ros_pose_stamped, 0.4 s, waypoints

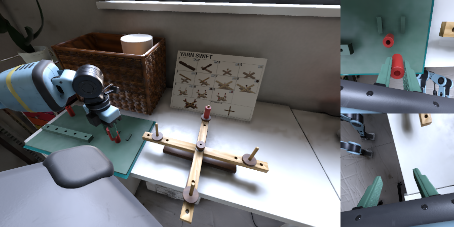R 533 -211 181, -13 33 -93, 93 37 0, 62. L 332 441 111, 1 -1 -100, 17 -99 1, 22. Base. Head 39 41. Camera 201 54 509, 58 48 -66, 64 -77 0
right_pose: {position: {x: 0.5327, y: -0.2108, z: 0.1815}, orientation: {x: -0.553, y: -0.813, z: -0.101, w: 0.150}}
right_gripper: {position: 0.0623}
left_pose: {position: {x: 0.3320, y: 0.4409, z: 0.1110}, orientation: {x: 0.997, y: 0.083, z: 0.003, w: 0.004}}
left_gripper: {position: 0.0216}
base: {forward: 0.0000, left: 0.0000, turn_left: 0.000}
head: {pan: 0.688, tilt: 0.722}

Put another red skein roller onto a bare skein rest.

right_pose: {position: {x: 0.5330, y: -0.2110, z: 0.1811}, orientation: {x: -0.553, y: -0.813, z: -0.101, w: 0.150}}
left_pose: {position: {x: 0.3834, y: 0.3054, z: 0.1682}, orientation: {x: 0.997, y: -0.076, z: -0.002, w: 0.004}}
left_gripper: {position: 0.0002}
base: {forward: -0.0001, left: 0.0002, turn_left: 0.000}
